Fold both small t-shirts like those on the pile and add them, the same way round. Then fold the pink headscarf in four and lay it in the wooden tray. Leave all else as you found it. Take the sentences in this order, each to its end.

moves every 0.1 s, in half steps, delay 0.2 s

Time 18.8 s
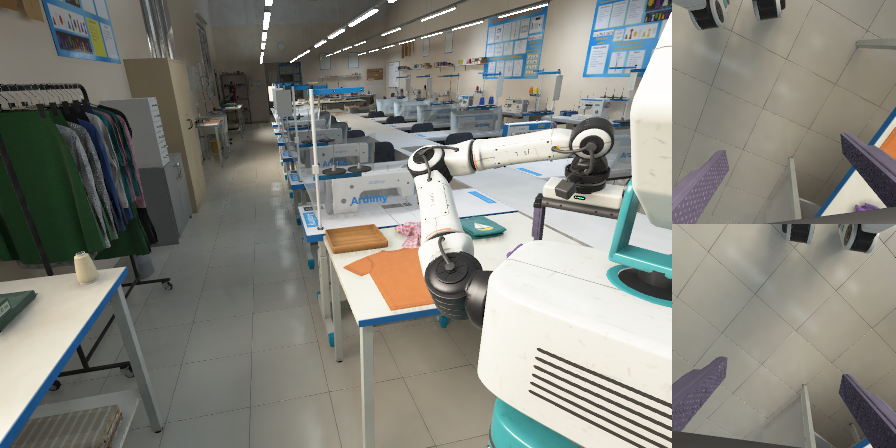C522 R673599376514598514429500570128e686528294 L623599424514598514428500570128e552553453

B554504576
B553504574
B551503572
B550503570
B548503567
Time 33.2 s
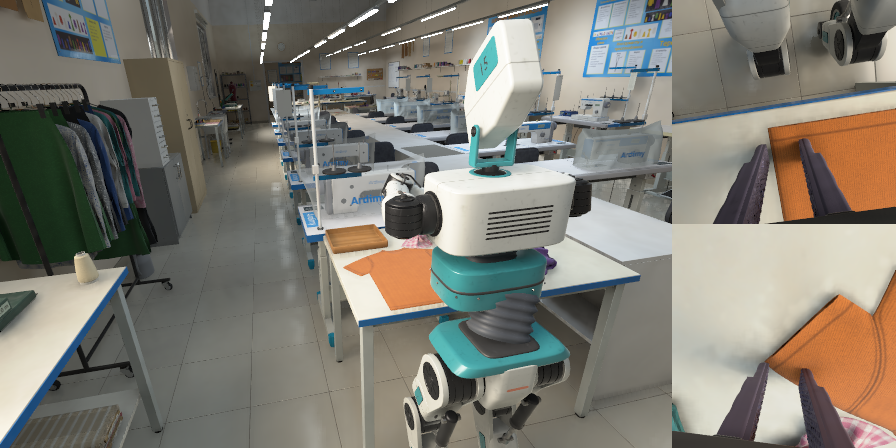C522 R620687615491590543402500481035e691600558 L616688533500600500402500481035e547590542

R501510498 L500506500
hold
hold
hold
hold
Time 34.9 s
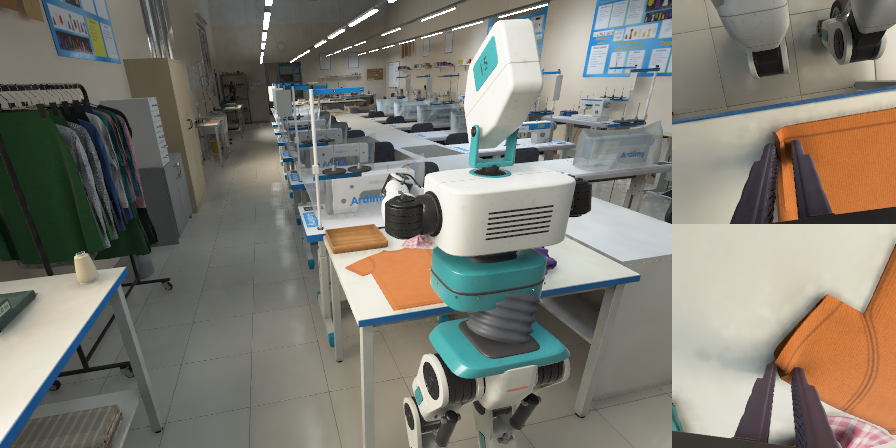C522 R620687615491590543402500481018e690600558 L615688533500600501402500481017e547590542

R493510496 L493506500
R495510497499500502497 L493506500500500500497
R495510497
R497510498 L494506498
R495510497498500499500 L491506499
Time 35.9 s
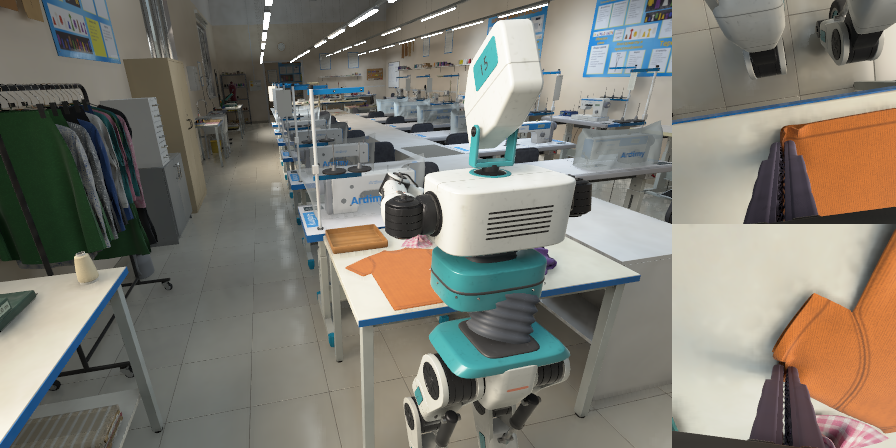C522 R617687614491590544402500481004e688600559 L613688532500600501402500481003e545589542

hold
hold
R495486497498500499500 L496496499501500496500
R489464495 L494486501501500491500
R482450498499500497500 L494480501502500487500
R482450495501500496500 L494478498502500487500
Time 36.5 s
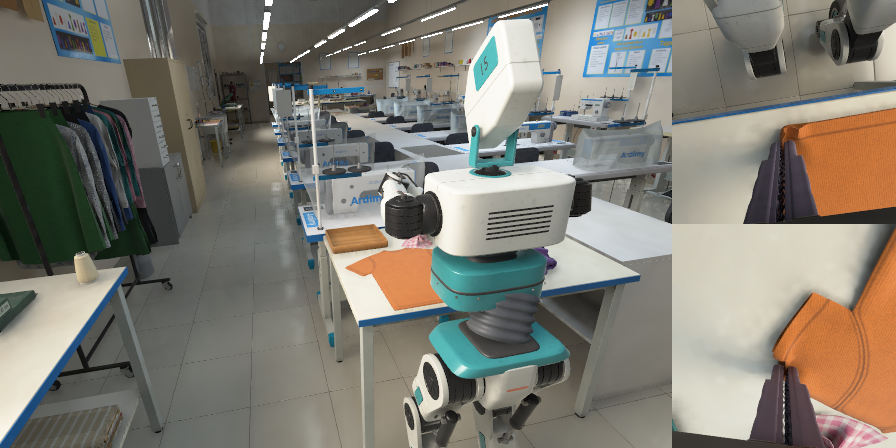C522 R617686614492590543402500481003e688600559 L612687532501600501402501481003e543589543

R474454495 L491480496502500487500
R467460495499500497500 L488484497502500489500
R461464494499500497500 L485486497502500489500
R459466492 L484486499502500489500
R458470491501500498500 L483488496502500489500
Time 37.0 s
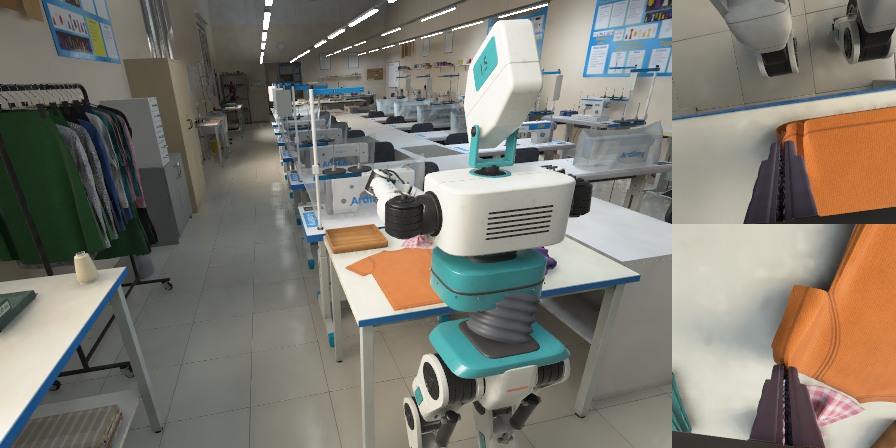C522 R610673613494590543402503481003e684594562 L610682532513599503403513481003e533586542

R455476492502500497500 L483490496501500491500
R452480492501500496500 L481492497501500491500
R451484491 L481492497501500491500
R449488490 L481494497502500489500
R449490490501500498500 L481496497502500489500
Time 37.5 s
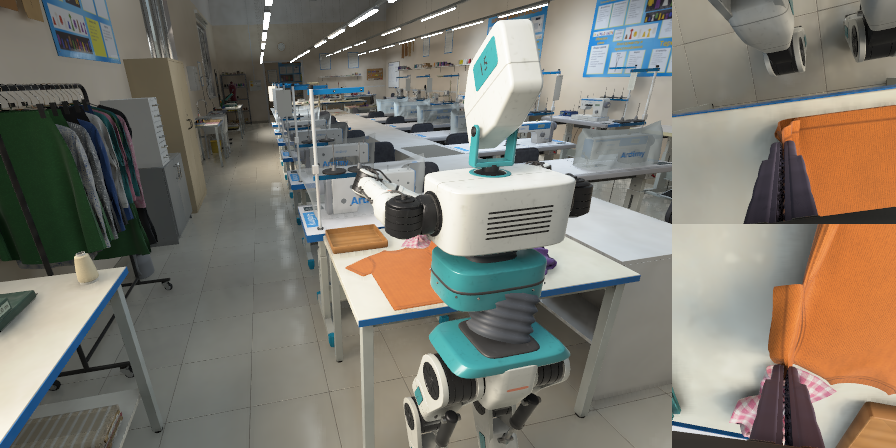C522 R599665611496590544402505481003e673591565 L606679531522597505404522482003e521584541

R447494489 L482496495499500490500
R447498489501500498500 L480498494501500491500
R449502490501500498500 L481500497501500491500
R449504490501500498500 L479502496501500491500
R449508490501500498500 L481502497502500489500
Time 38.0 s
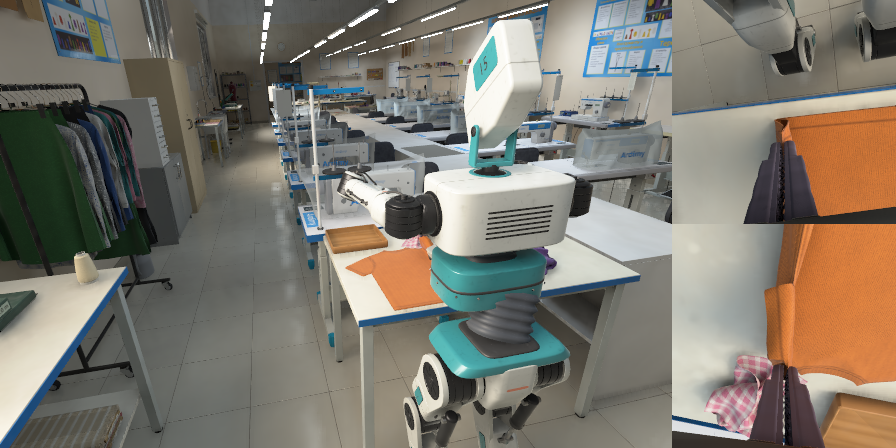C522 R585663608498590544402507481003e658590566 L600677530531595506407532482003e509585537

R449510490501500498500 L481504497502500489500
R451514491501500498500 L482504495502500489500
R452520490501500498500 L483506496502500489500
R453524491501498498500 L482508498502500489500
R455526492501498498500 L482510498502500489500
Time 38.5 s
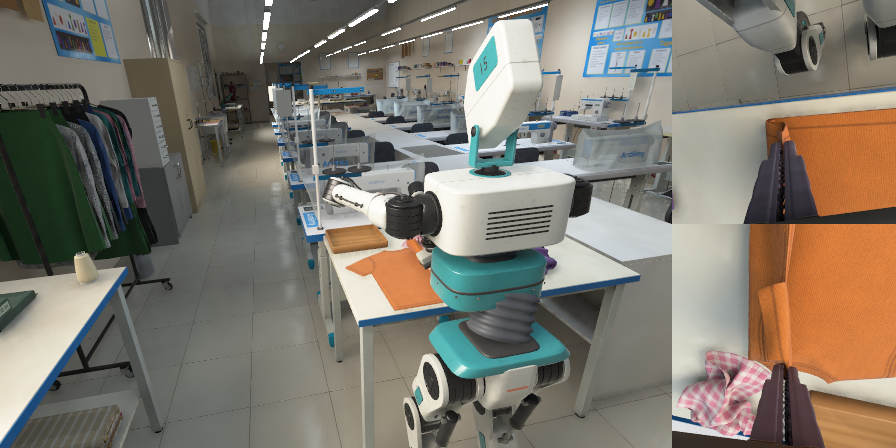C522 R570665605500590544402510481003e643592565 L594678529541591508411542483003e497588530

R459532492501500498500 L485512497502500489500
R462536492502500497500 L486514496502500489500e470512473
R468540494 L488514497502500487500
R474544495499500497500 L489516498502500487500
R482548498499500497500 L493518500502500487500
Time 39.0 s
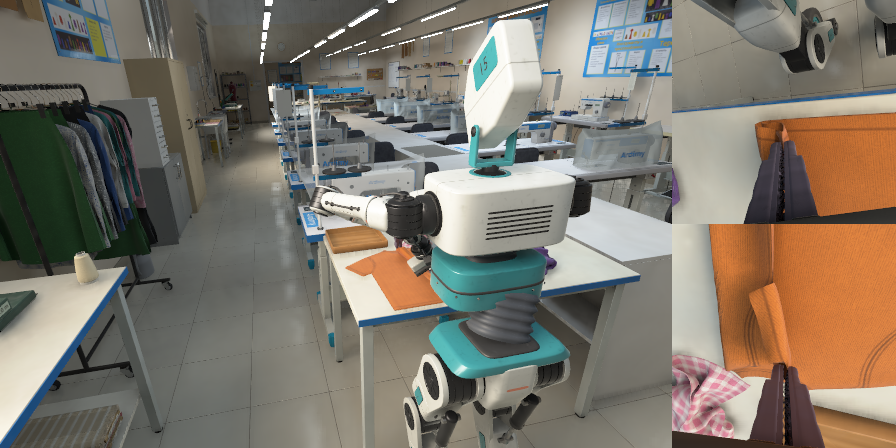C522 R558673603503589545403512481003e629597560 L590681528550586510416551484003e487592522

R487548498501500498500 L496518499503500488500e478530469
R496532499 Le484524477
L500502500
hold
L500502500
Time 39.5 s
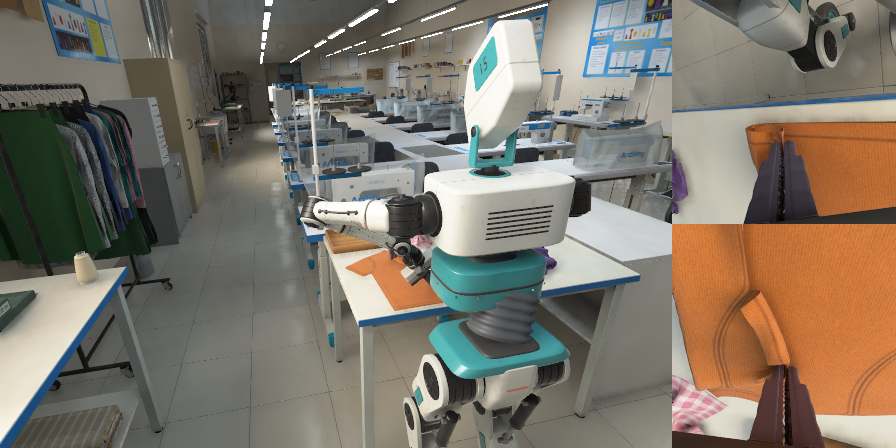C522 R553685602505589545403515481003e621604555 L588685528559580512422560485003e481598514

hold
hold
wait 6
L493500500
R500502500500500500505 L487500498498500499505e488498485
L489500498
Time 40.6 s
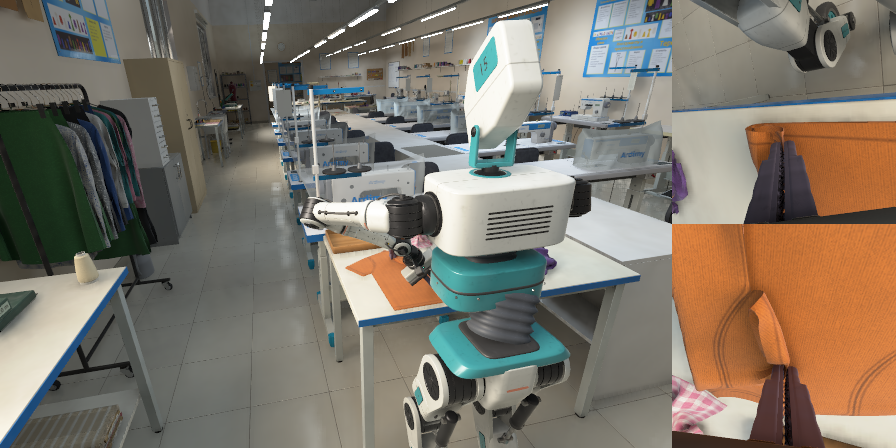C522 R554685602504589545403514481003e621604555 L588685527559580512422560485003e481599514

R497502501500500500509 L494500498500500500510
hold
R498500499500500500507 L500500500500500500507
R498498499 L500500500
R496500499500500500503 L496500499500500500503
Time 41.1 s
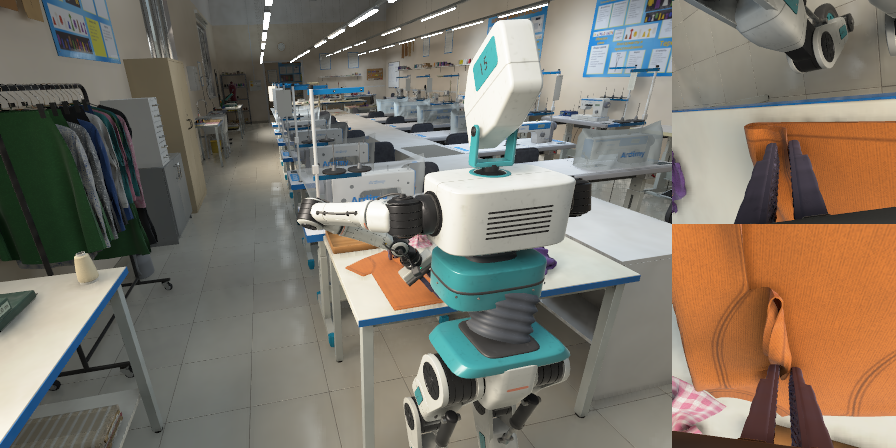C522 R553685602504589545403514481012e621604555 L586685527559580511422560485012e479598512

R484498499497500508500 L489498498
R473496494496500517500 L483496496500498500503
R464492493497500522500 L474490495e479486474
R459488492497500522505 L466484494499500502500e473480465
R471482493496500517500 L461480494499500509500e482470476
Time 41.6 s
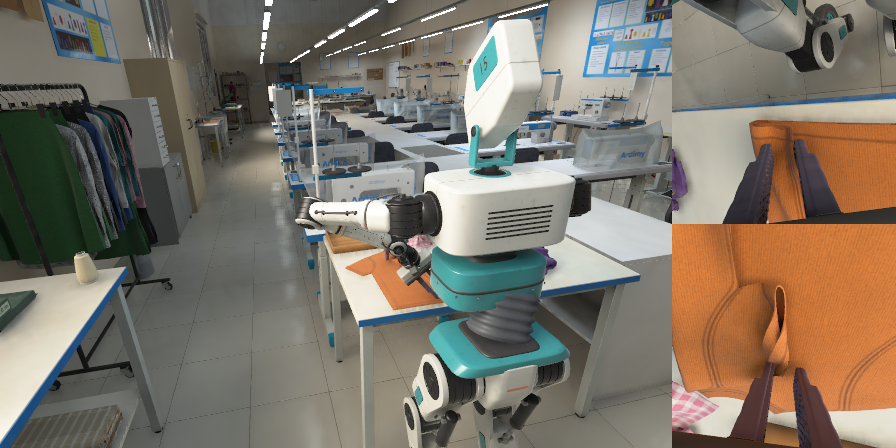C522 R550684601499590544402508481022e621604555 L584684527560579512422561485025e477597510

R489478495498498511500 L462480496498500518504e495462497
R502470497 L464476500493500524500e504458512
R507464493499500502504 L463472505493502529500
R512458489 L461468505495502530500
R514456485 L458464506495500530504
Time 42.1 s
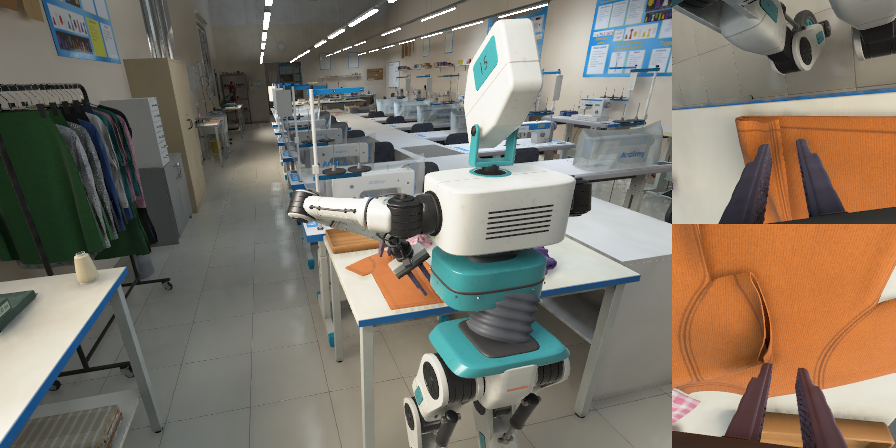C522 R544679599487590542402495480027e625602558 L574678526550586510416551483029e473588506

R517458485498500499500 L454464508496500528500e521440516
R521462483497500498500 L449464512497500527500
R536464478491500496500 L439462513497500522500
R551464469484500495503 L430458516500498519500
R567464463483500493500 L419456521503498517500
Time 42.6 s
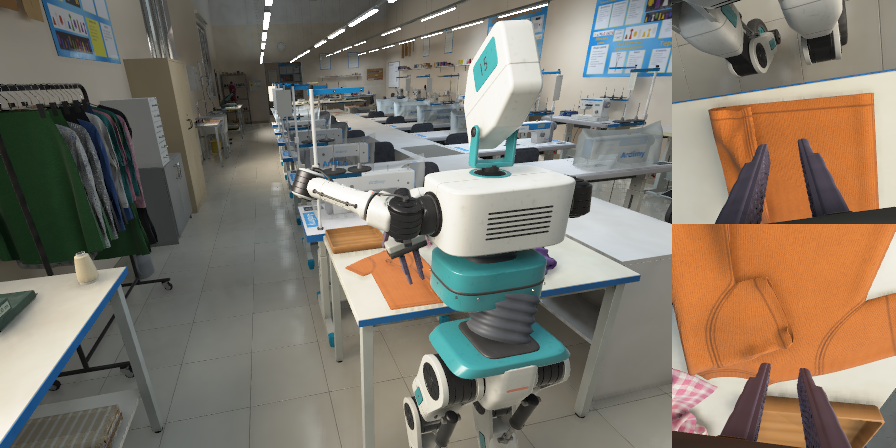C522 R549667595487590541402495481031e631595561 L561669528525597506405526482033e477573509

R577466455481500492500 L412456524503500517500
R582468449481500492500 L410458527502500516500e477482440
R581474443481500492500 L414462532502498516500
R570482438482500491500 L421472536502498518500
R553488434482500491500 L431482543505498518500e495504489
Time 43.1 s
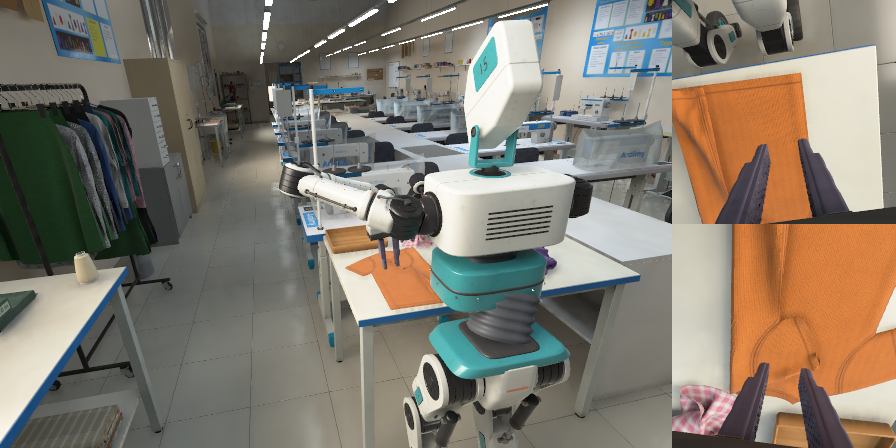C522 R567657584492596527402497481034e648590566 L539656533510599508402511481033e470566493

R535494429483500493500 L443492551508500513500e493516493
R520500427484500495500 L454498556510500507500
R508502422486500496500 L459502562511498505500
R500502416488500497500 L460504567514500504500
R493502412489500498500 L463508574515500503500
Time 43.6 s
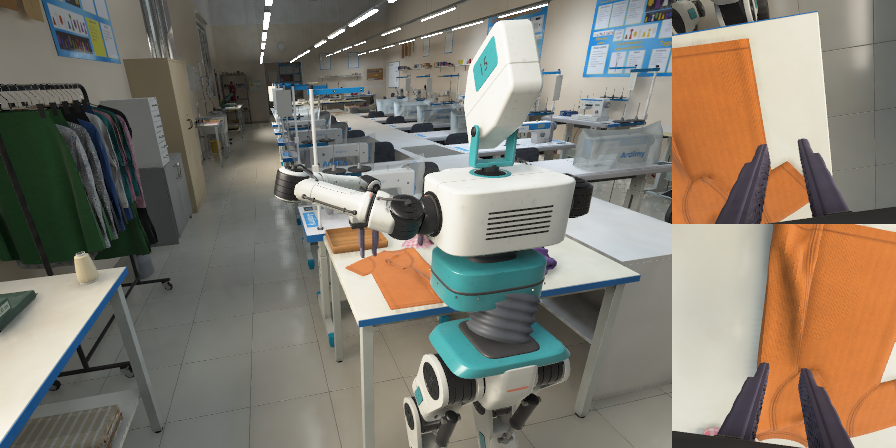C522 R580654566497599513402500481034e656588567 L522652545498599513402501481033e468568488

R487500407489500498500 L465512578515500503500
R477500404489500498500 L470518581514500504500e508502527
R473502406489500498500e443516491 L474520579514500504500e512500532
R481500442e461512494 L484514549
R493500481e489508498 L496506517
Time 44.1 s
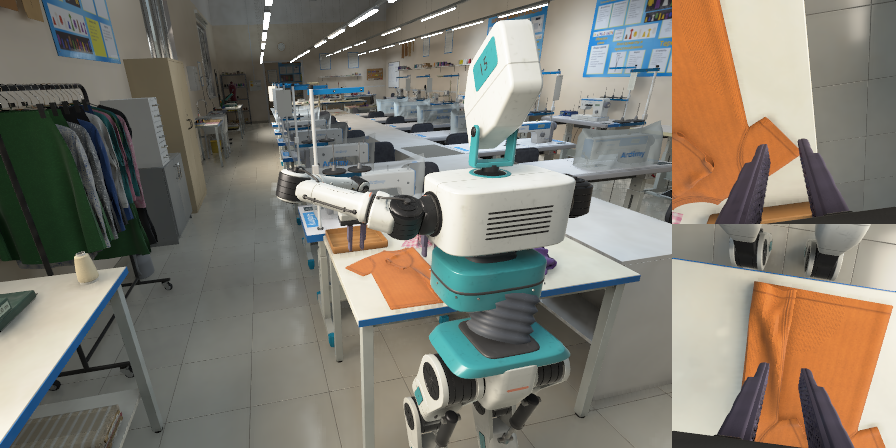C522 R578654541499600503402500481034e648590566 L512655566495597525402500481033e469570493

Re498502499 L502500504503500499500
hold
hold
B499500501
B499500511
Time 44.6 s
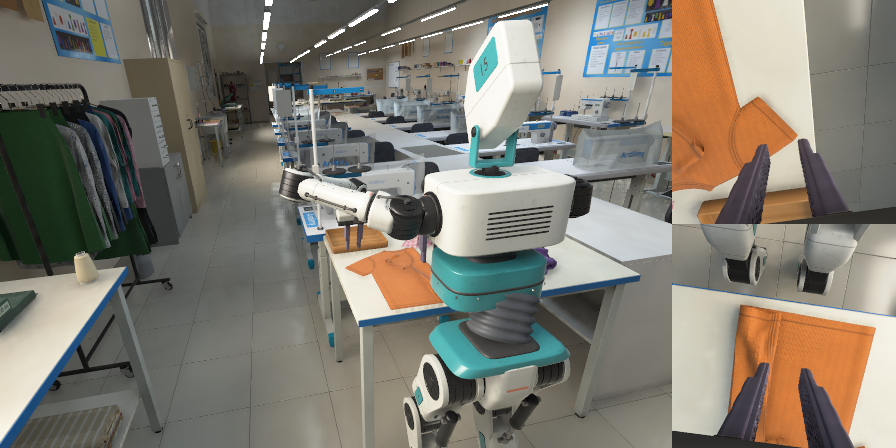C522 R575654534500600500402500481034e643592565 L510657572495596529402500481033e470570496

B500500527
R498500499 L497500498 B501500539
B500500539
B500500528
hold
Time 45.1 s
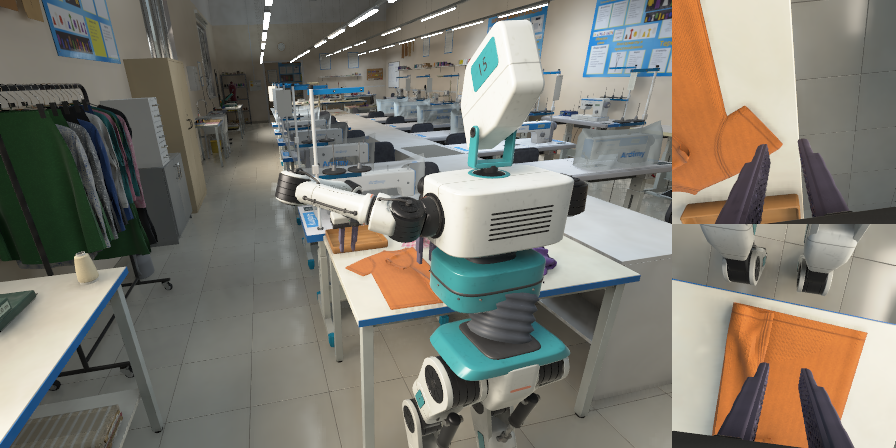C522 R570654532500600500403500474034e636592568 L502657565492596529404500474033e468570486

L503500502
hold
hold
hold
R477522485500504500500 L515520539502504501500
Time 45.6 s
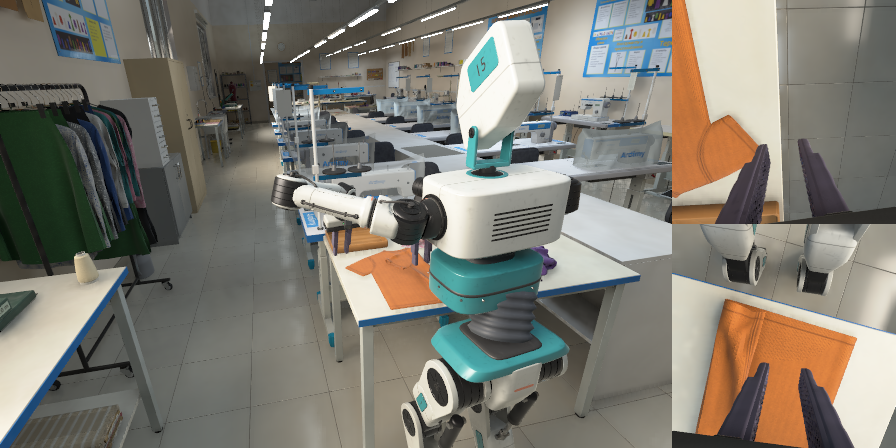C522 R567654530500600500405500469034e631592569 L498657561491596528405500469033e467570479

R452542471500506500500 L530540577502506501500
R444548468500508500500 L535548585503508499500
R449548471500508500500 L531544576504508501500
R454546472500508500500 L526542565506508502500
R458546477499508502500 L520542556506508502500
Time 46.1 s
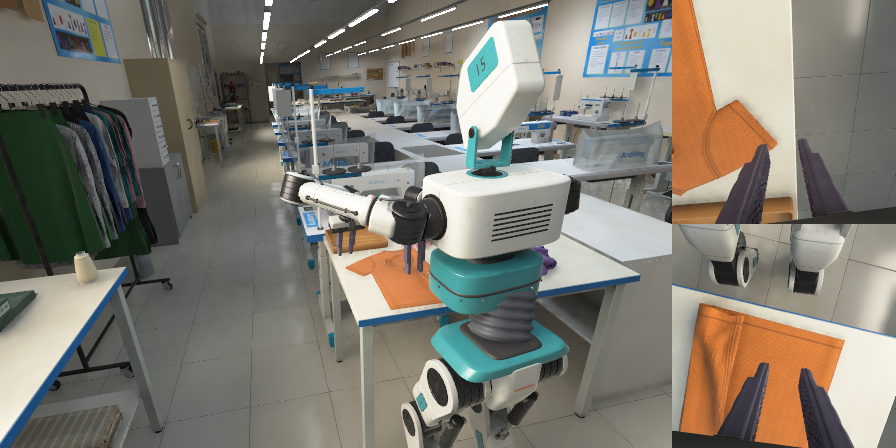C522 R559662525500600500404501473034e622596565 L503664573492595529404500473033e472573493

R462546482501508503500 L513542542504508501500
R466544487501506503500 L509540530504508501500
R471542490 L502538518
R474542495 L498538511
R477542495 L498536506e510514514
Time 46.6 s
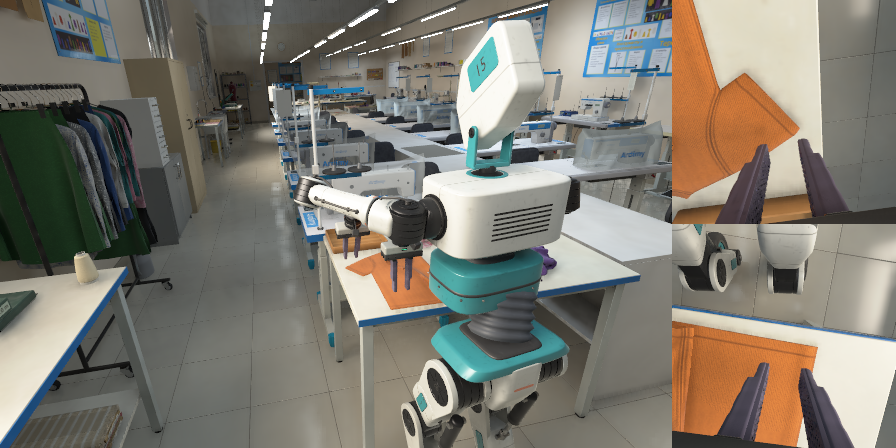C522 R548675519501600500402501480034e611602558 L508675587493594533402500480033e479580505

R481538497 L499532504
R489524498 L499520502
hold
hold
R500500500500502500500
